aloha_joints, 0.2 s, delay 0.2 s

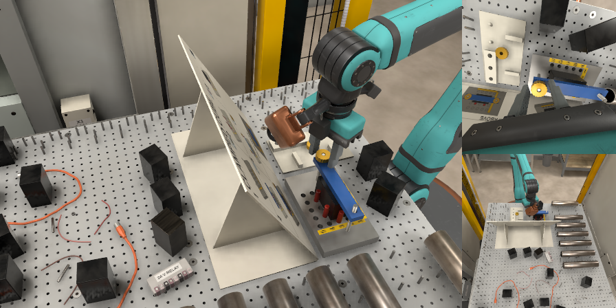R joints 3 -28 124 0 84 -11, 373 -17 100, 0 0 -100, -14 99 0, 38. Base. Camera 857 377 726, -38 -58 -72, -83 55 0
[0.058, -0.487, 2.163, 0.003, 1.464, -0.199, 0.35, 0.000, 0.000, 0.000]

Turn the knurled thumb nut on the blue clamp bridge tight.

[0.062, -0.489, 2.163, 0.006, 1.462, -1.248, 0.35, 0.000, 0.000, 0.000]
